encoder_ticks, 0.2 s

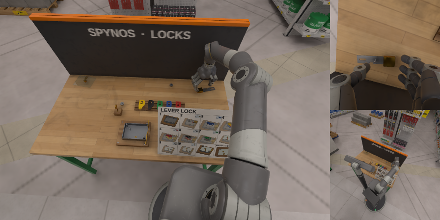R joints 2 74 32 51 -57 74 -113, 783 137 913, 1 -1 -100, -48 88 -2, 79, tips 0 -52 176, 30 50 178, 0 50 178, -30 50 178. Torso joints 881. Base. Head 17 58. Camera 6 177 1736, 51 16 -84, 29 -96 0
2075,2892,2417,2623,1398,2893,758,79,0,-52,176,30,50,178,0,50,178,-30,50,178,881,0,0,2048,2242,2702

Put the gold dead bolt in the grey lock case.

2071,2915,2413,2608,1399,2879,761,80,0,-53,176,30,51,178,0,51,178,-30,51,178,881,0,0,2048,2242,2702
